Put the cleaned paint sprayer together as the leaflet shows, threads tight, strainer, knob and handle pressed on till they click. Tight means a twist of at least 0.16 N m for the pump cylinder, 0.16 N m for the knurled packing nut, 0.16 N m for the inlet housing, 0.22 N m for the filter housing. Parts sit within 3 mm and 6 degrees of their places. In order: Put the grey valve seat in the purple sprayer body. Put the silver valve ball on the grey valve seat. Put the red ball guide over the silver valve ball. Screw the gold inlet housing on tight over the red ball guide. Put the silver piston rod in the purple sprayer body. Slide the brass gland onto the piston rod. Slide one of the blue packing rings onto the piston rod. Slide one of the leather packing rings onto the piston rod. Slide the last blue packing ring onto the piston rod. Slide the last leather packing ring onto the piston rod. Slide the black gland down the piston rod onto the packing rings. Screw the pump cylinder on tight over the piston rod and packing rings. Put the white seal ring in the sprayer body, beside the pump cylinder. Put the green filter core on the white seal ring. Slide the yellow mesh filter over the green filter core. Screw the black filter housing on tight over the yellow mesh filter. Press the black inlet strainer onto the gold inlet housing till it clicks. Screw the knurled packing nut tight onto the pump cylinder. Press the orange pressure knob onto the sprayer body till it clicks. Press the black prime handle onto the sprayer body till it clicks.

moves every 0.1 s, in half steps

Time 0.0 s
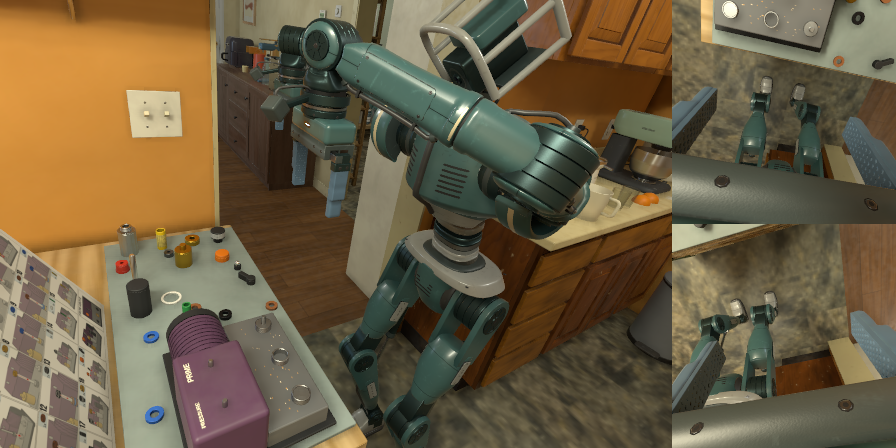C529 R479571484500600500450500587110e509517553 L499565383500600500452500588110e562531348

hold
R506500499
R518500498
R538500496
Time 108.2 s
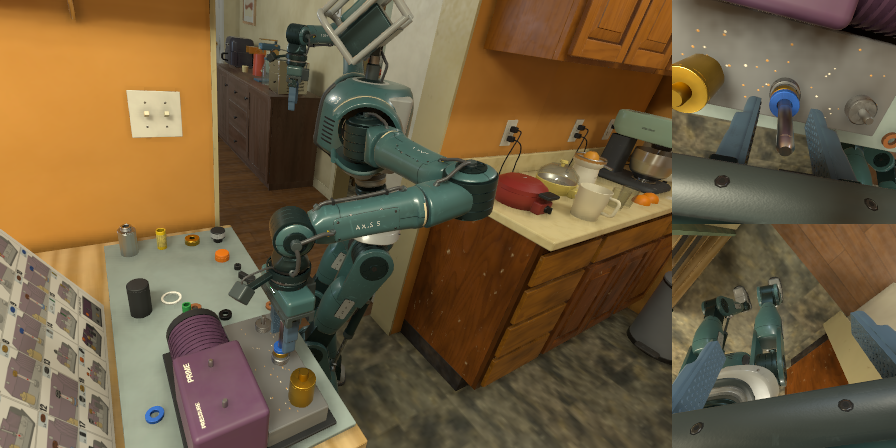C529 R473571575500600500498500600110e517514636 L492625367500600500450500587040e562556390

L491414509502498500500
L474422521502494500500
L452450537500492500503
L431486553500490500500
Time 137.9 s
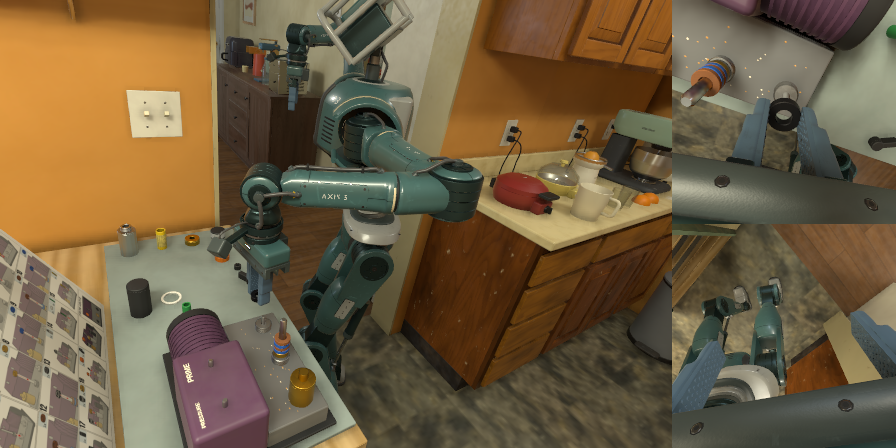C529 R473571575500600500498500600110e517514635 L479617382500600501437499577025e555556387

L554464438498520500500e542508520
L547482447498520500500e532502517
L534492462500514498500e519500510
L522496476500508498500e513498507
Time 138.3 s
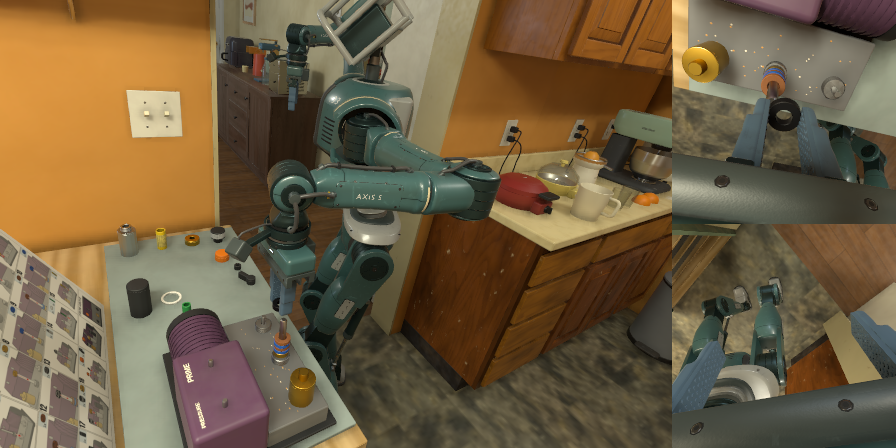C529 R473571575500600500498500600110e517514635 L491610369500600500449499586025e563557391

L509500489
L504500496
hold
hold
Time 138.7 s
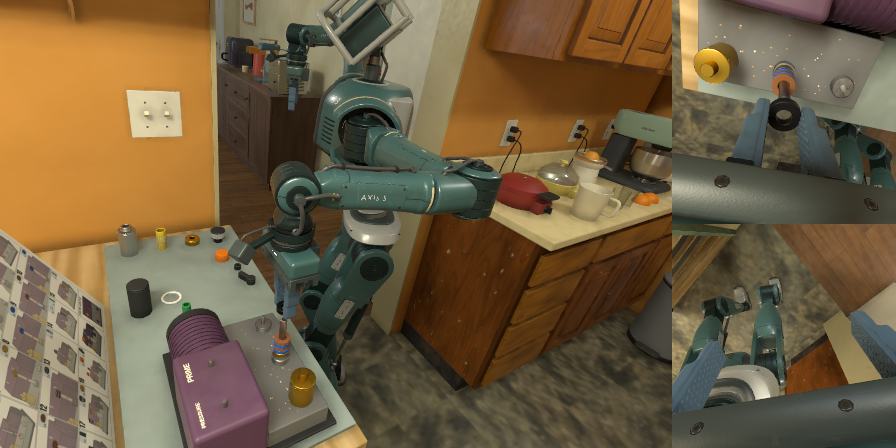C529 R473571575500600500498500600110e517514635 L492609367500600500450500587025e563557391

L500512500
L500522500
L500526500
L500524500
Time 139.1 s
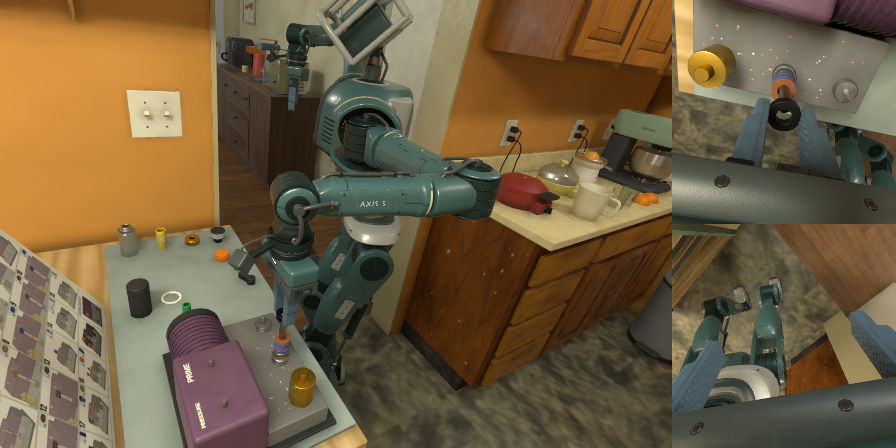C529 R473571575500600500498500600110e517514635 L492613367500600500450500587025e563557391

L500524500
L500528500
L502538500
L500544500
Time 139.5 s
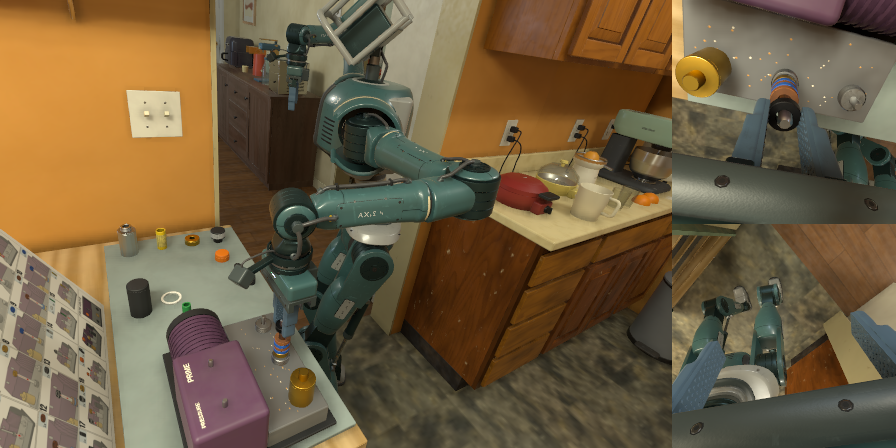C529 R473571575500600500498500600110e517514635 L492621367500600500450500587025e563557391

L500536500
L500522500
L500510500
Le502510500
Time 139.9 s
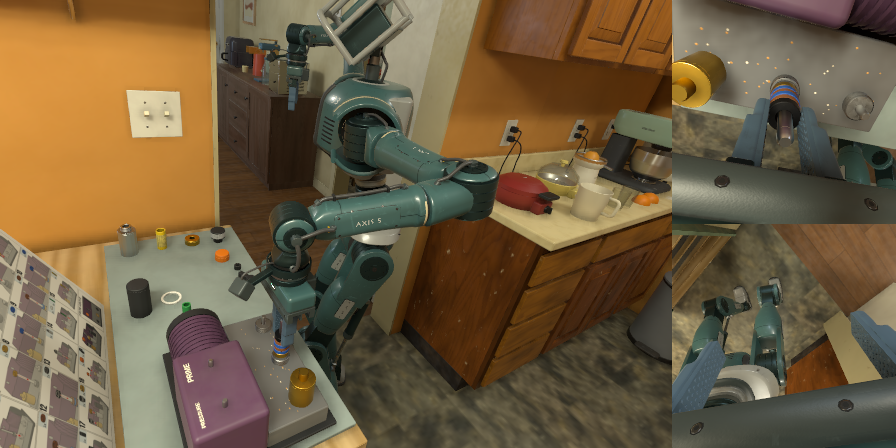C529 R473571575500600500498500600110e517514635 L492625367500600500450500587025e562557390

hold
hold
L500502500500500500515
hold
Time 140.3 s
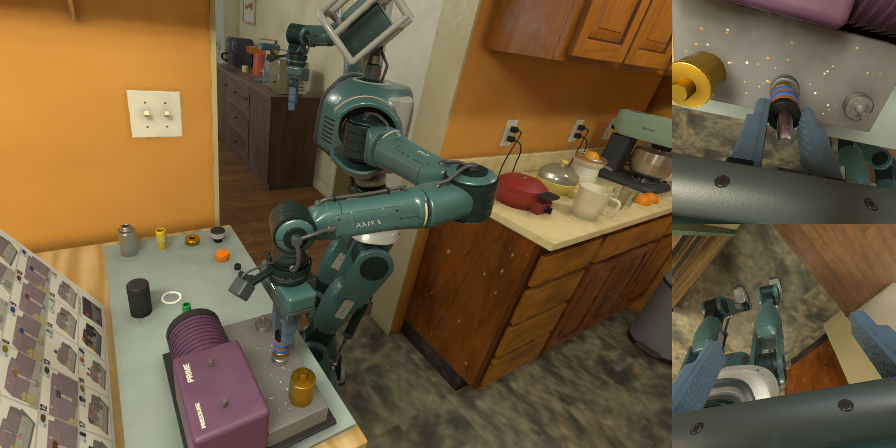C529 R473571575500600500498500600110e517514635 L492625367500600500450500587025e563558390

hold
hold
L500496500
L500484500
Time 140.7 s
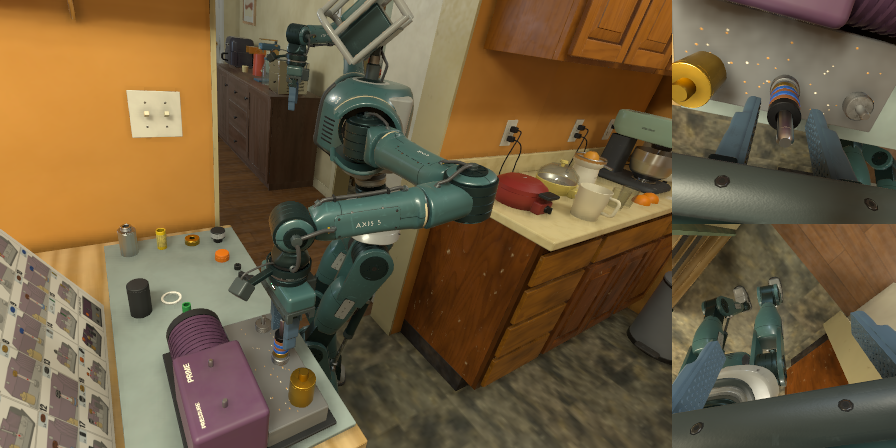C529 R473571575500600500498500600110e517514635 L492625367500600500450500587040e563558390

L500466500
L496440504
L487424511500500500516
L459444532
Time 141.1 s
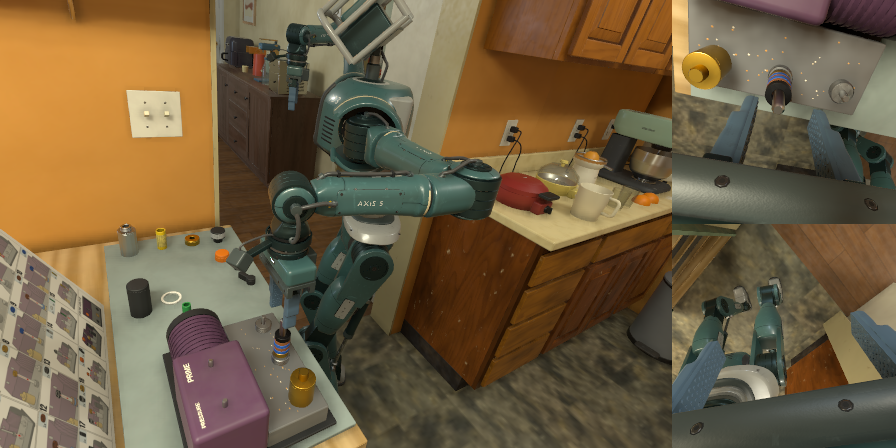C529 R473571575500600500498500600110e517514635 L490612369500600500450500586049e563556391

L431478555
L414502567e434508469
L413510569
L415510569
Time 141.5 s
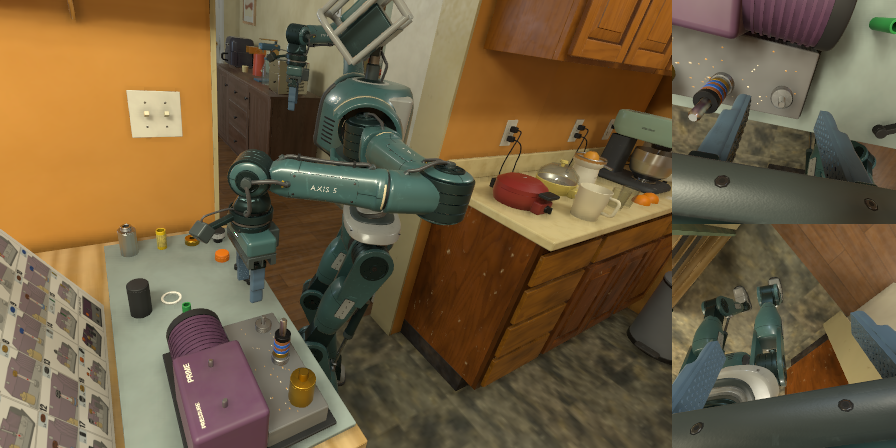C529 R473571575500600500498500600110e517514635 L475612381500600500450500587056e550557385

L417512569
L417512569
L415512569
L415512569
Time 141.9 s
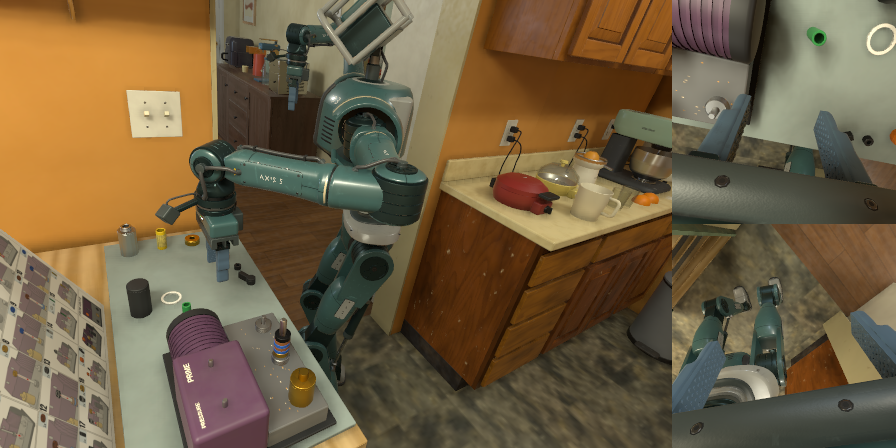C529 R473571575500600500498500600110e517514635 L455614397500600500450500587056e531558380

L417512569
L417512569
L417512569
L417512569
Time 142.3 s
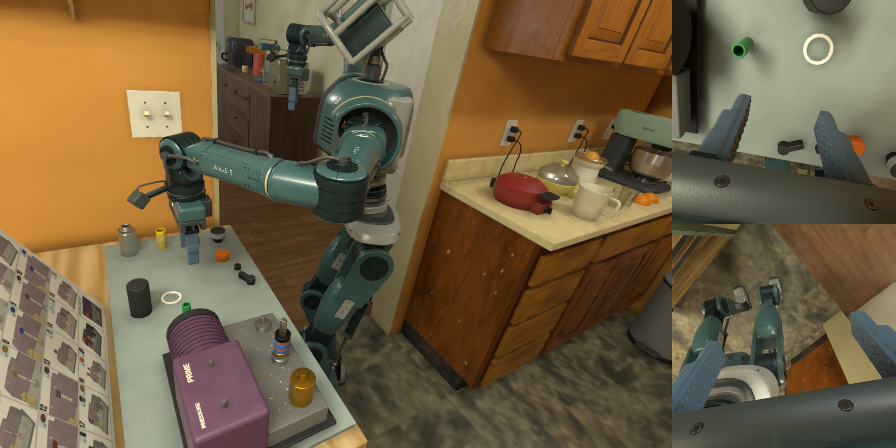C529 R473571575500600500498500600110e517514635 L437617411500600500450500586056e509560382

L416512567e402504528
L416514567
L415512569
L415512569
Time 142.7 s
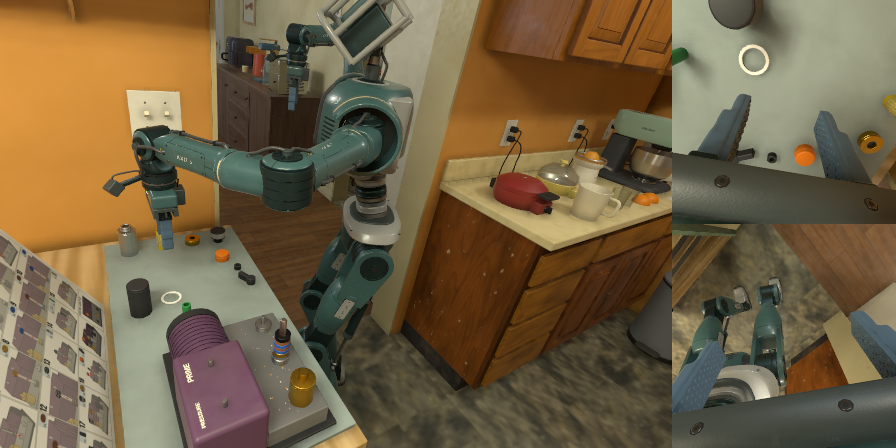C529 R473571575500600500498500600110e517514635 L419620426501600500450500586056e487562389

L417512569
L417512569
L417512569
L416512567
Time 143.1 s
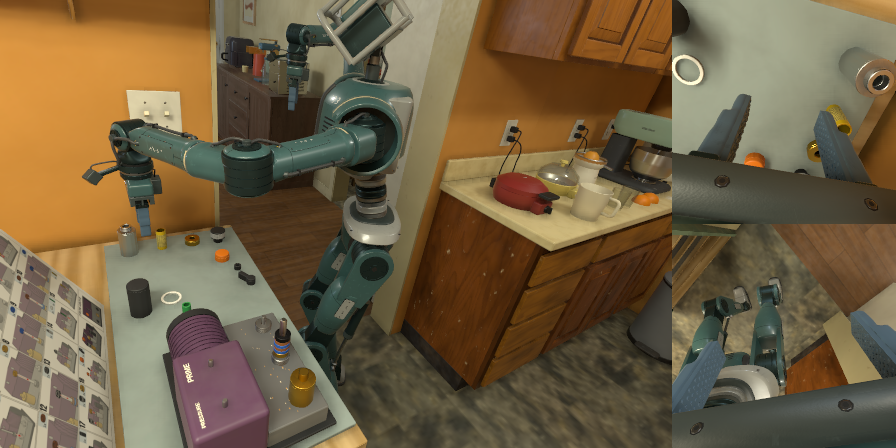C529 R473571575500600500498500600110e517514635 L403622438501600500450500586056e469564403

L418512565e432500583
L428510558
L439506549
L459506532
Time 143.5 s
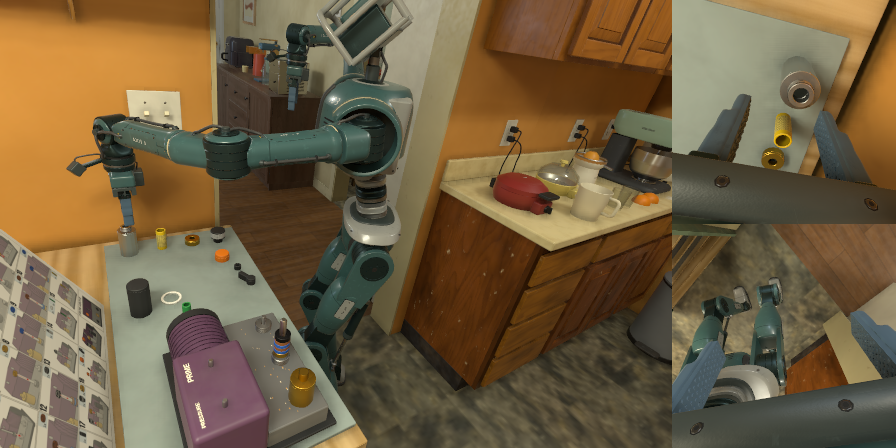C529 R473571575500600500498500600110e517514635 L386624452501600500450500587056e456565420

L476504519
L489502507
hold
hold
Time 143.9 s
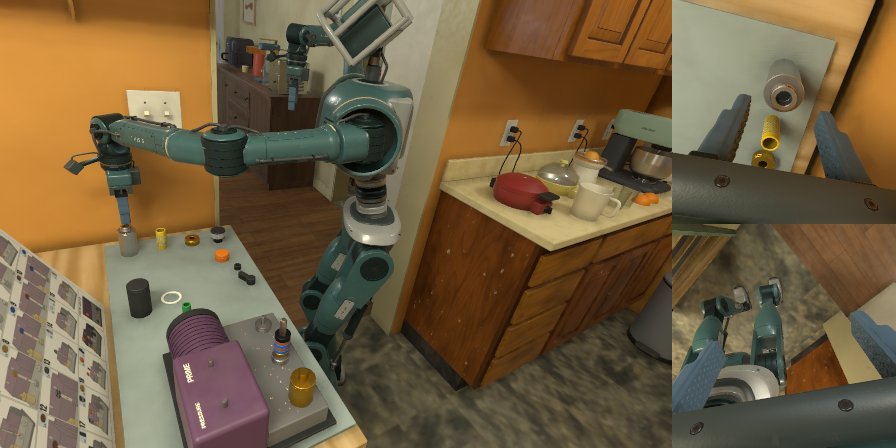C529 R473571575500600500498500600110e517514635 L384625454500600500450500587056e454565425

L498514498
L498530498
L500550500
L500560500
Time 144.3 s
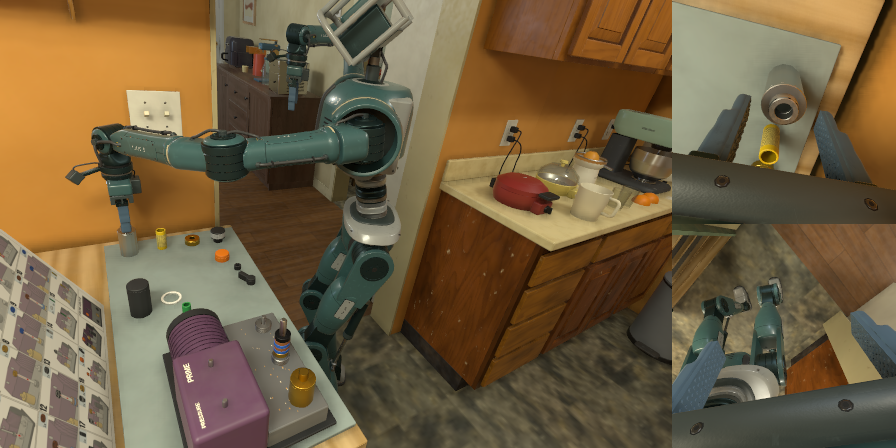C529 R473571575500600500498500600110e517514635 L384632453500600500450500587056e454568426

L500560500
L500550500
L500534500
L500522500
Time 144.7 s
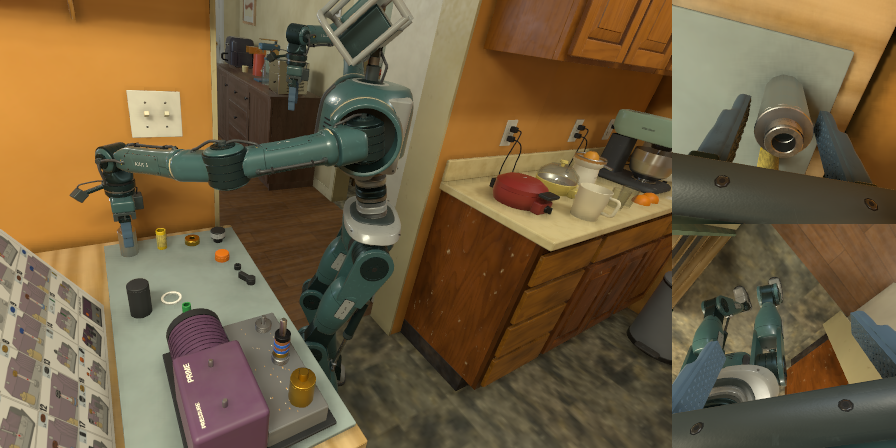C529 R473571575500600500498500600110e517514635 L384642453500600500450500587056e454573428

hold
hold
hold
L500500500500500500475
hold
